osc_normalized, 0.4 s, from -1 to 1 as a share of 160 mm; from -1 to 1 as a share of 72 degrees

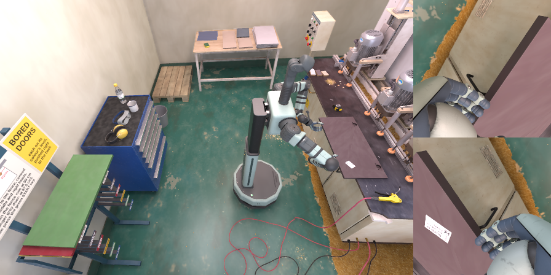R 497 -169 67, 99 14 8, 8 1 -100, 42, tips 12 12 104, 17 66 105, 4 68 105, -11 67 102. L 491 166 63, 99 -12 7, -7 -2 100, 37, tips 13 -14 104, 18 -64 105, 3 -64 105, -11 -65 103. Base. Camera -336 -1108 1452, -9 64 -77, 100 5 -8

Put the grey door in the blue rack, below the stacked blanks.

[0.030, 0.379, -0.286, 0.000, -0.002, 0.032, 0.07, 0.000, -0.031, 0.009, 0.000, 0.015, 0.001, 0.000, -0.016, 0.001, 0.000, 0.000, 0.000, 0.011, -0.417, -0.268, 0.002, 0.000, -0.026, 0.06, 0.000, 0.000, 0.000, 0.000, 0.000, 0.000, 0.000, 0.000, 0.000, 0.000, 0.000, 0.000, 0.000, 0.000, 0.000]
